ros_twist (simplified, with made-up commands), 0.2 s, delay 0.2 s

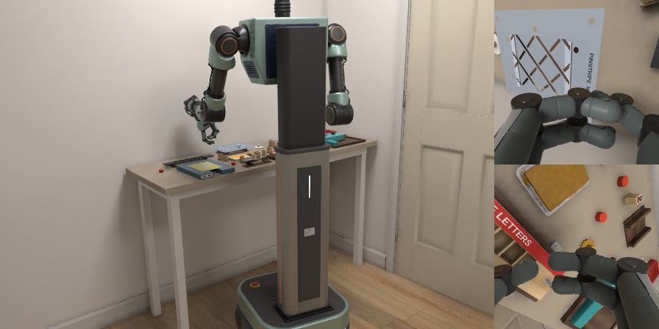R 441 -272 108, 57 -16 -81, 78 -22 59, 12, tips 0 -43 132, 12 -14 124, -12 -14 124. L 567 152 86, 14 -50 -85, -23 82 -52, 0, tips 0 19 139, 12 21 106, -12 21 106. Base. Camera -1594 787 539, 91 -34 -26, -36 -93 -3

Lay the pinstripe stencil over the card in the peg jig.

right_twist: {linear: {x: 0.000, y: 0.000, z: 0.000}, angular: {x: 0.00, y: 0.00, z: 0.00}}
right_gripper: {position: 0.011}
right_thumb: {thumb_x: 0.000, thumb_y: 0.000, thumb_z: 0.000}
right_index: {index_x: 0.000, index_y: 0.000, index_z: 0.000}
right_middle: {middle_x: 0.000, middle_y: 0.000, middle_z: 0.000}
left_twist: {linear: {x: 0.003, y: -0.011, z: -0.097}, angular: {x: -0.03, y: -0.01, z: 0.00}}
left_gripper: {position: 0.000}
left_thumb: {thumb_x: 0.000, thumb_y: -0.007, thumb_z: -0.005}
left_index: {index_x: 0.000, index_y: 0.000, index_z: 0.000}
left_middle: {middle_x: 0.000, middle_y: 0.000, middle_z: 0.000}
cmd_vel: {linear: {x: 0.000, y: 0.000}, angular: {z: 0.00}}
